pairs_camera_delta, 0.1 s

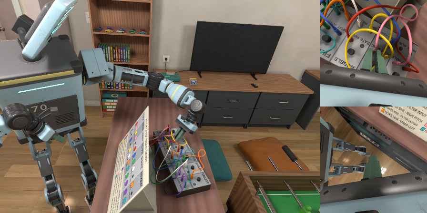R -417 138 824, 28 50 82, 77 39 -50, 0. L 83 173 1041, -55 82 14, -56 -49 67, 8. Base. Camera 781, 7 -83 -55

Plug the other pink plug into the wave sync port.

R: position x=+2 y=+0 z=-1 rotation rx=-0.1 ry=-0.1 rz=+0.0 grip=+1 | L: position x=+0 y=+2 z=+2 rotation rx=+1.3 ry=+0.8 rz=-1.0 grip=+15 | base forward=+0 left=+0 turn_left=+0.0
